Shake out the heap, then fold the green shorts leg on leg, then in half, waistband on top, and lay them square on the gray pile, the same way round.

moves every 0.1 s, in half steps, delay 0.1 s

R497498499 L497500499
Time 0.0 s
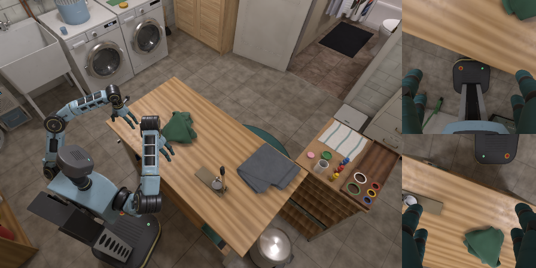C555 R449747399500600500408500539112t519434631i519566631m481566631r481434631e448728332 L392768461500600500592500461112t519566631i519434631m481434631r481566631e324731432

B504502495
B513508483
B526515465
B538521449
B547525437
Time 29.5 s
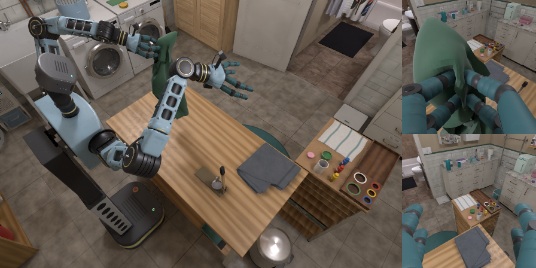C555 R534645412590538521523500403112t519434631i519566631m481566631r481434631e453660340 L450668484590543501501500400000t519498629i519481629m481486632r481503631e326652501

hold
hold
hold
hold
hold
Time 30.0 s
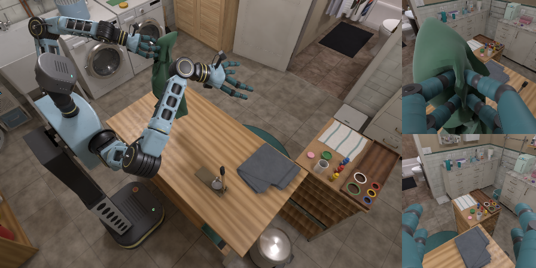C555 R534645412590538521523500403112t519434631i519566631m481566631r481434631e453660340 L450668484590543501501500400000t519498629i519481629m481486632r481503631e326652501

hold
hold
hold
hold
hold
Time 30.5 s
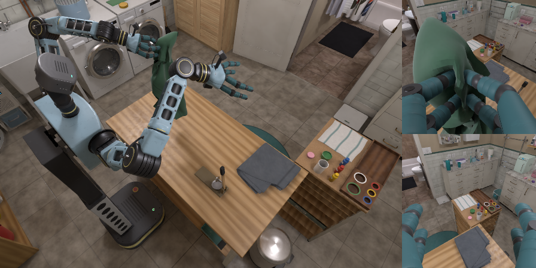C555 R534645412590538521523500403112t519434631i519566631m481566631r481434631e453660340 L450668484590543501501500400000t519498629i519481629m481486632r481503631e326652501

hold
hold
hold
hold
hold
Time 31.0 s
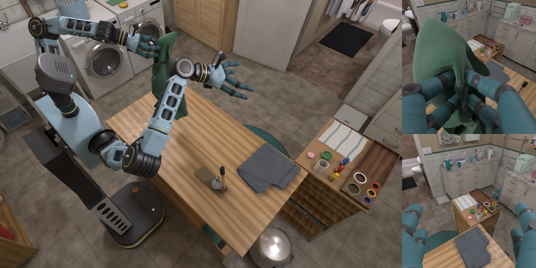C555 R534645412590538521523500403112t519434631i519566631m481566631r481434631e453660340 L450668484590543501501500400000t519498629i519481629m481486632r481503631e326652501

hold
hold
hold
hold
hold
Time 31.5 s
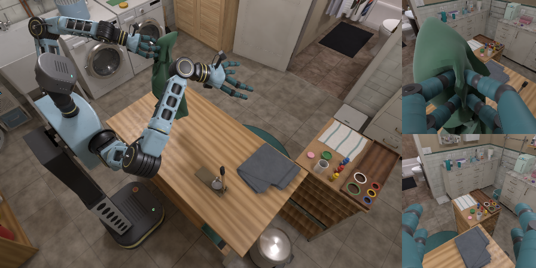C555 R534645412590538521523500403112t519434631i519566631m481566631r481434631e453660340 L450668484590543501501500400000t519498629i519481629m481486632r481503631e326652501

hold
hold
hold
L469410499
L445338499
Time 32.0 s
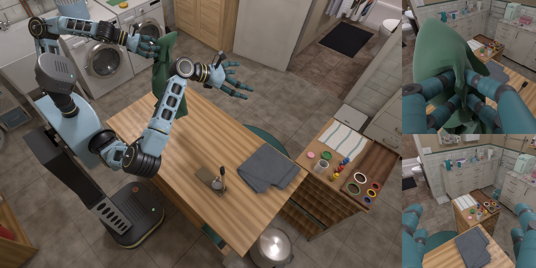C555 R534645412590538521523500403112t519434631i519566631m481566631r481434631e453660340 L450668484590543501501500400000t519498629i519481629m481486632r481503631e325652501

L443336495
L467420495e498492490
L532582499e516500501
L585706503e544498500
L582712502
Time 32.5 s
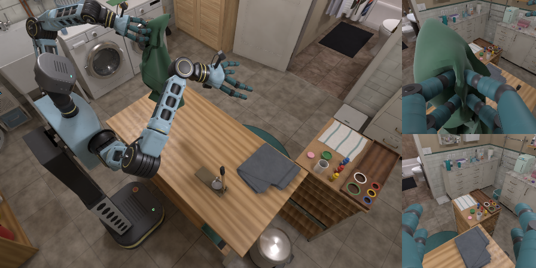C555 R533644412590537521523500403112t519434631i519566631m481566631r481434631e454660340 L446654484590543501502500400000t519498629i519481629m481486632r481503631e326652500

L540616497
L465430496
L407290494
L398286494e461498496
L435384492
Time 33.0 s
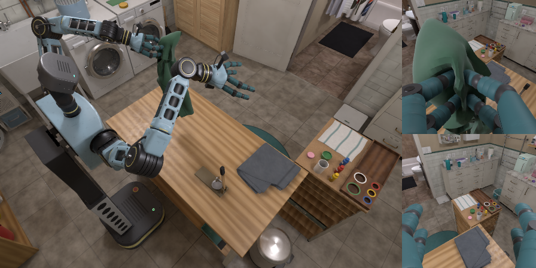C555 R534645412590538521523500403112t519434631i519566631m481566631r481434631e453660340 L449656485591542502502500400000t519498629i519481629m481486632r481503631e324652500

L522570499
L589706503e547500503
L591712503
L545616497
L464428494
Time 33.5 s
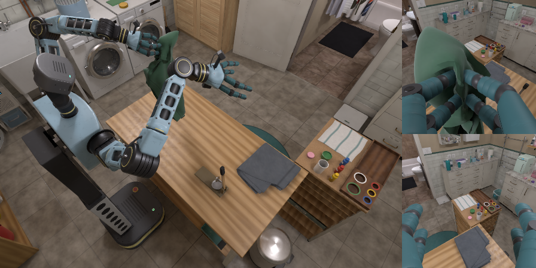C555 R533645412590538521523500403112t519434631i519566631m481566631r481434631e454660340 L454670485590543501502500400001t519498629i519481629m481486632r481503631e329652500

L402288492
L395284491e461498496
L431380494e486500498
L502538499e507514516
L554646504
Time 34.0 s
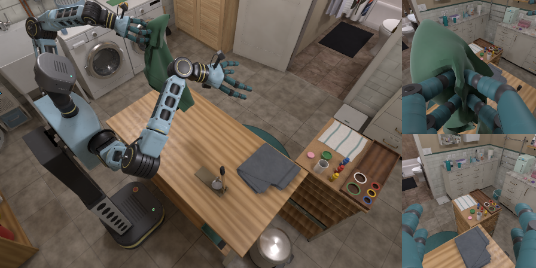C555 R532644411590537521523500403112t519434631i519566631m481566631r481434631e453660340 L442647484591542501501500400001t519498629i519481629m481486632r481503631e324652499

L556652503
L530596498
hold
hold
L487496495
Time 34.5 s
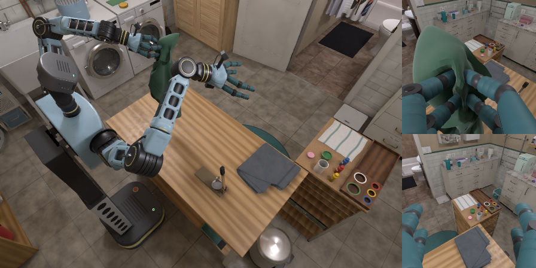C555 R535646413590538521523500403112t519434631i519566631m481566631r481434631e454660340 L451668484590543501501499400001t519498629i519481629m481486632r481503631e326654503

hold
hold
hold
hold
hold
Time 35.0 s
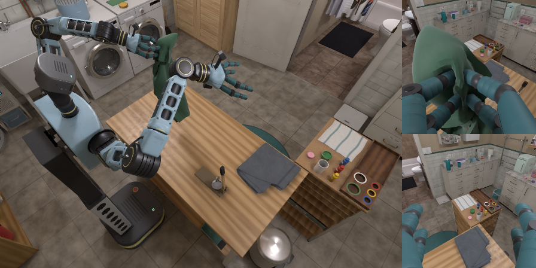C555 R534645412590538521523500403112t519434631i519566631m481566631r481434631e454660340 L450668484590543501501500400001t519498629i519481629m481486632r481503631e327654503

hold
hold
hold
hold
hold
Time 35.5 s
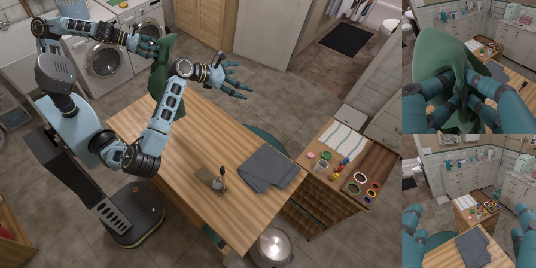C555 R533645412590538521523500403112t519434631i519566631m481566631r481434631e453660340 L450668484590543501501500400001t519498629i519481629m481486632r481503631e326654503

hold
hold
hold
hold
hold
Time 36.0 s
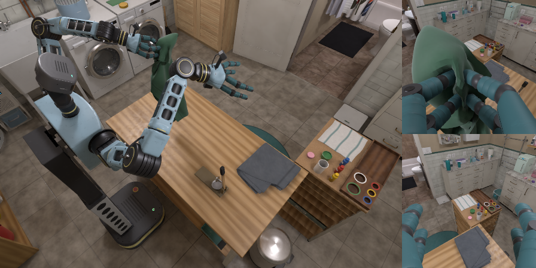C555 R534645412590538521523500403112t519434631i519566631m481566631r481434631e453660340 L450668484590543501501500400001t519498629i519481629m481486632r481503631e326654503

hold
hold
hold
hold
hold
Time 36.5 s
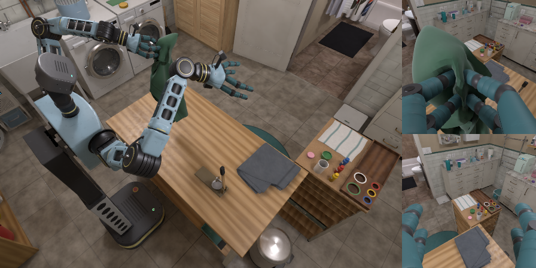C555 R534645412590538521523500403112t519434631i519566631m481566631r481434631e453660340 L450668484590543501501500400001t519498629i519481629m481486632r481503631e326654503

hold
hold
hold
hold
hold
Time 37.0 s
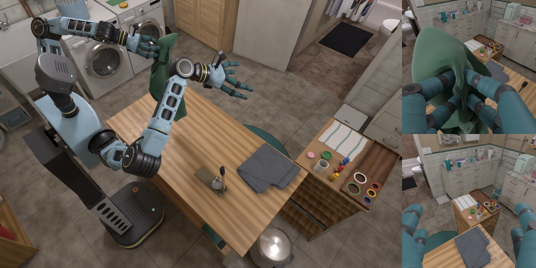C555 R534645412590538521523500403112t519434631i519566631m481566631r481434631e454660340 L450668484590543501501500400001t519498629i519481629m481486632r481503631e326654503

hold
hold
hold
hold
hold
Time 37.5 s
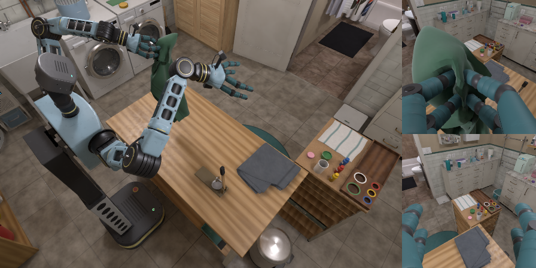C555 R534645412590538521523500403112t519434631i519566631m481566631r481434631e453660340 L450668484590543501501500400001t519498629i519481629m481486632r481503631e326654503

hold
hold
hold
hold
hold
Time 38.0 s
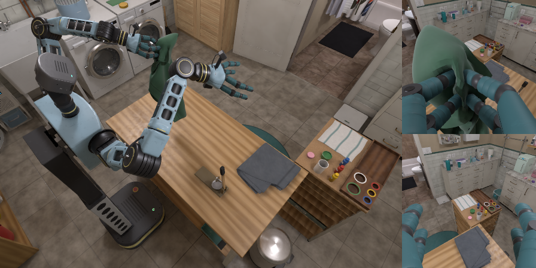C555 R534645412590538521523500403112t519434631i519566631m481566631r481434631e454660340 L450668484590543501501500400001t519498629i519481629m481486632r481503631e326654503

hold
hold
hold
hold
hold
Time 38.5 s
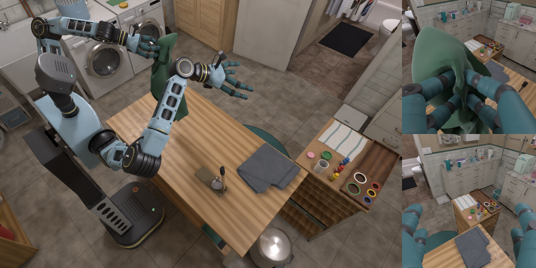C555 R534645412590538521523500403112t519434631i519566631m481566631r481434631e454660340 L450668484590543501501500400001t519498629i519481629m481486632r481503631e326654503

hold
hold
hold
hold
hold
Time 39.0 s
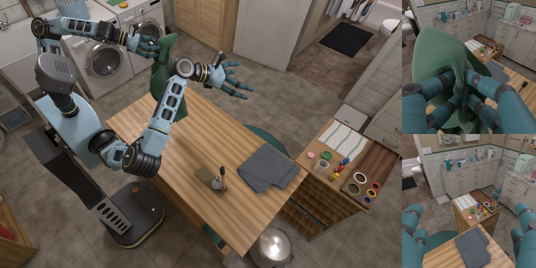C555 R534645412590538521523500403112t519434631i519566631m481566631r481434631e453660340 L450668484590543501501500400001t519498629i519481629m481486632r481503631e326654503

hold
hold
hold
hold
hold
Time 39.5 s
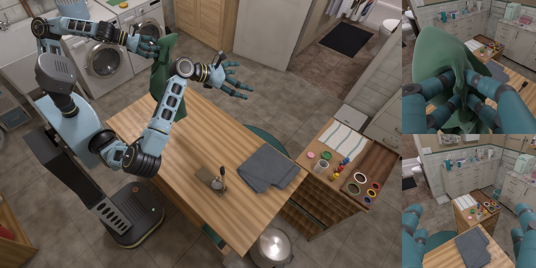C555 R534645412590538521523500403112t519434631i519566631m481566631r481434631e454660340 L450668484590543501501500400001t519498629i519481629m481486632r481503631e326654503

hold
hold
hold
hold
hold
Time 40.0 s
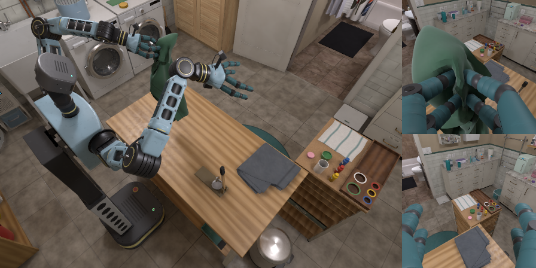C555 R534645412590538521523500403112t519434631i519566631m481566631r481434631e454660340 L450668484590543501501500400001t519498629i519481629m481486632r481503631e326654503

hold
R489504496501496497500
R480514494501490497500
R469526490502482495500
R458536486504474494500
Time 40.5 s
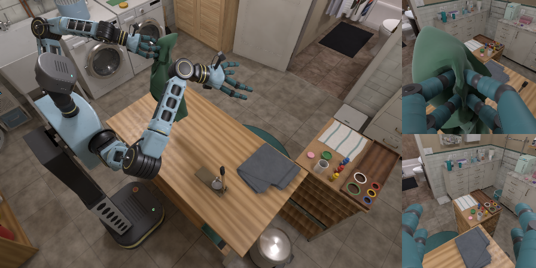C555 R533646412590537523525500403112t519434631i519566631m481566631r481434631e454662338 L450668484590543501501500400001t519498629i519481629m481486632r481503631e326654503

R448548482506466493500
R438558480507460492500
R431566483507454490500
R427570489508452490500
R428572496508452490500e563726551
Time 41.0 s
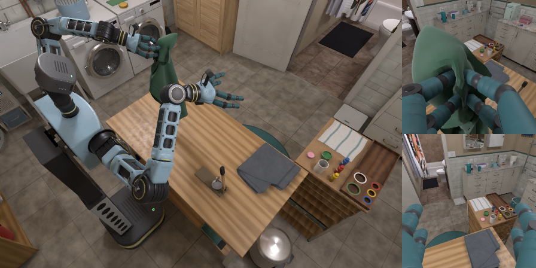C555 R521657408583530548549502413112t519434631i519566631m481566631r481434631e463695326 L450668484590543501501500400001t519498629i519481629m481486632r481503631e326654503

R427572498507452490500
R428574496506454489500
R428574491506454489500
R428576491508456490500
R430578492512456492500
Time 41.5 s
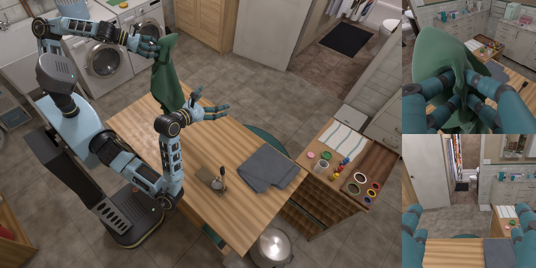C555 R508670408566520572573501432112t519434631i519566631m481566631r481434631e467729339 L450668484590543501501500400001t519498629i519481629m481486632r481503631e326655503

R429580495515456493500
R431582498517456494500
R430584501519456494500
R431584503520456495500
R429586504520456495500
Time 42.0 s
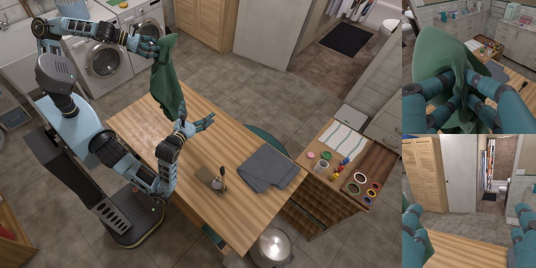C555 R494686408543508590590502457112t519434631i519566631m481566631r481434631e454756353 L450668484590543501501500400001t519498629i519481629m481486632r481503631e327655503

R427586504520456495500
R428588506520456495500
R429588508522456495500
R435580507520460495500
R443570506517464494500
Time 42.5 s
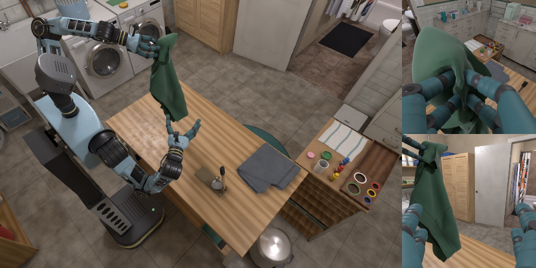C555 R479703410514492599599502486112t519434631i519566631m481566631r481434631e430771366 L450668484590543501501500400001t519498629i519481629m481486632r481503631e327655503

R456554505512472497500
R467542504508478499500e460504523
R478526501504486500500
R487514499502492499500
hold
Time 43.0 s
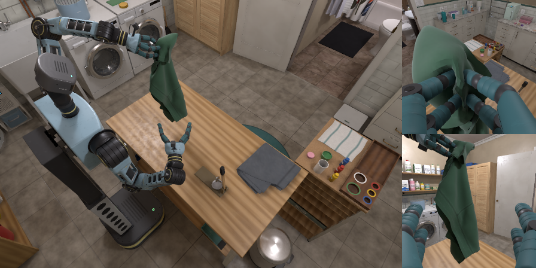C555 R470714411495482598600500505112t519434631i519566631m481566631r481434631e417773373 L450668484590543501501500400001t519498629i519481629m481486632r481503631e327654503

hold
hold
hold
R497498499
hold
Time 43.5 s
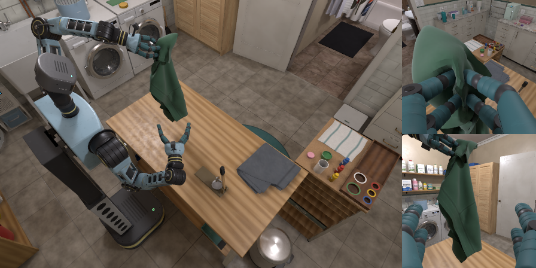C555 R470715411494483598600500506112t519434631i519566631m481566631r481434631e417773373 L450668484590543501501500400001t519498629i519481629m481486632r481503631e326654503

hold
R495498498
hold
hold
hold
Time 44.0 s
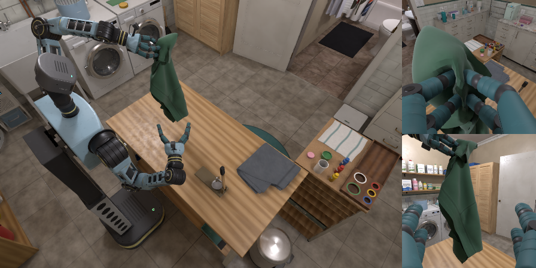C555 R470715411494483598600500506112t519434631i519566631m481566631r481434631e417773373 L450668484590543501501500400001t519498629i519481629m481486632r481503631e326654503

hold
hold
hold
hold
hold
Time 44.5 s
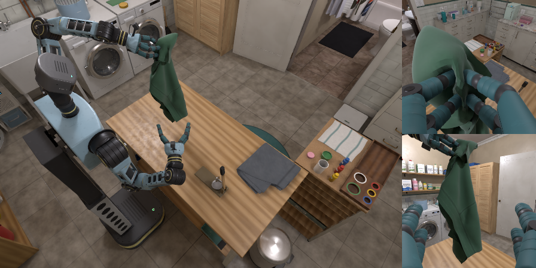C555 R470715411494483598600500506112t519434631i519566631m481566631r481434631e417773373 L450668484590543501501500400001t519498629i519481629m481486632r481503631e326654503

hold
hold
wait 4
R497506499500500504500t500507500i500493500m500493500r500507500
R496514502500500511500t500512500i500488500m500488500r500512500
R497526503500500520500t500511500i500489500m500489500r500511500
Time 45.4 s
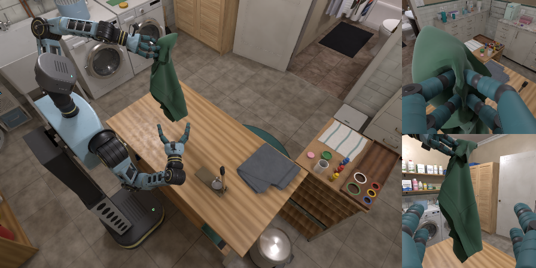C555 R470716411494483598600502506103t519441631i519560632m481560632r481440632e416773373 L450668484590543501501500400001t519498629i519481629m481486632r481503631e326654503

R496536506500500529500t500511500i500489500m500489500r500511500
R495548509499502538500t500511500i500489500m500489500r500511500e438498484
R492558510500502544500t500511500i500489500m500489500r500511500e425494475
R490562511500502548500t500511500i500489500m500489500r500511500e420490459
R490564511501502550500t500511500i500489500m500490500r500510500e425486461
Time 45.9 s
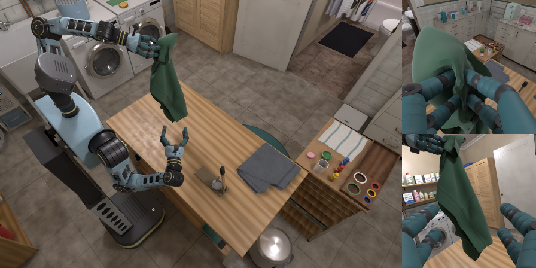C555 R469725413500481598596527505070t519458631i519544632m481544632r481456632e403773371 L450668484590543501501500400001t519498629i519481629m481486632r481503631e326654503

R491562513501502550500t500509500i500489500m500489500r500511500e431484454
R490560516501500550500t500505500i500496500m500496500r500504500e436478446
R490560516501500550500t500503500i500495500m500496500r500504500e442476445
R487558515499502551500t500503499i500496499m500496499r500504499e447474447
R487556515499502551500t500508498i500489498m500489498r500511498e454474453
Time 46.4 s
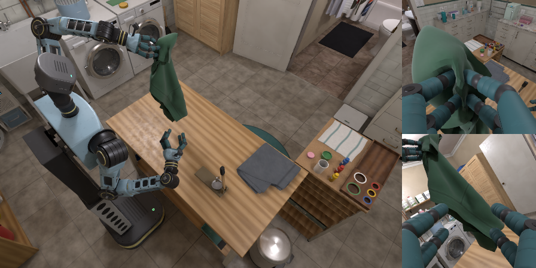C555 R468737416506481598582556506052t519467631i519535632m481535632r481465632e392769363 L450668484590543501501500400001t519498629i519481629m481486632r481503631e327654503

R487552515499502551500t500502499i500497499m500496499r500504499e461474452
R488550517501502550500t500498500i500501500m500501500r500499500e468474453
R486550517501502550500t500496501e471476465
R484548518503502551500e471474465
R484548518505506550500e469474475
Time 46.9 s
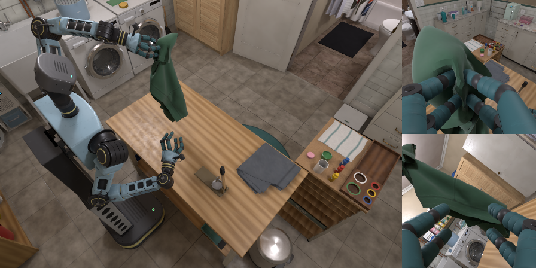C555 R466748420514484598557582505047t519468631i519531631m481532631r481468631e384764354 L450668484590543501501500400001t519498629i519481629m481486632r481503631e327655503

R483544521505508550500e468474477
R483544521507510549500e470472476
R481542522507510549500e470474483
R479540521507510549500e469476490
R478538523507510549500e474476486
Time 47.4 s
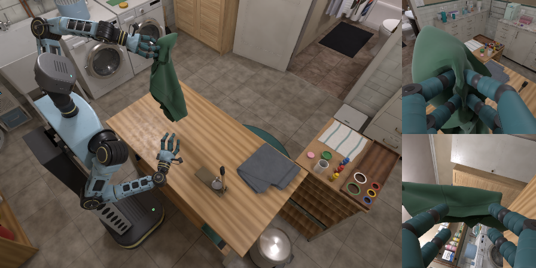C555 R463758425526486595522597508048t519468631i519532631m481532631r481468631e376758349 L450668484590543501501500400001t519498629i519481629m481486632r481503631e327654503

R476536524507510549500e477476484
R476536524506510548500e479476488
R476534524506510548500e478478495
R477530522506508543500e484482490
R478524519507506539500e495484480
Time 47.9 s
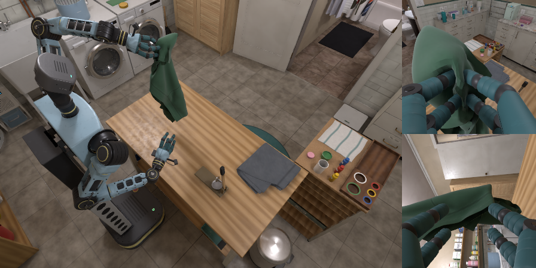C555 R459765430536491593492599513048t519468631i519532631m481532631r481468631e372754347 L450668484590543501501500400001t519498629i519481629m481486632r481503631e327654503

R482518515505504531500e499488478
R487512510504504523500e500492485
R492508506
hold
hold
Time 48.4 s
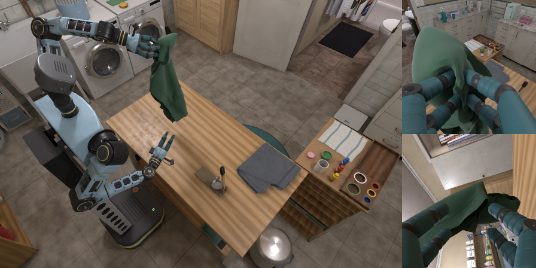C555 R457768433541495591474595517048t519468631i519532631m481532631r481468631e371752344 L450668484590543501501500400001t519498629i519481629m481486632r481503631e327655503

hold
hold
hold
R498498496
hold
R500500496
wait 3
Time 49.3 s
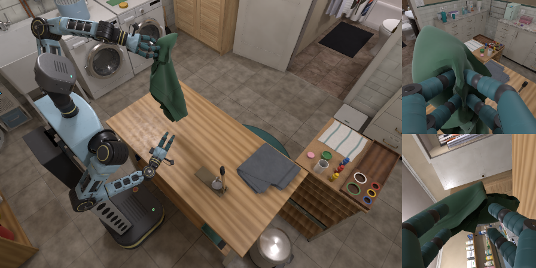C555 R457769433541495591474595517048t519468631i519532631m481532631r481468631e371752344 L450668484590543501501500400001t519498629i519481629m481486632r481503631e327655503

R497498499
R499496507502500504500
R501490526507500510500e518512496
R503480556514500520500e541526493
R502470587520498530500e568540489
R496462612525498541500e595552487
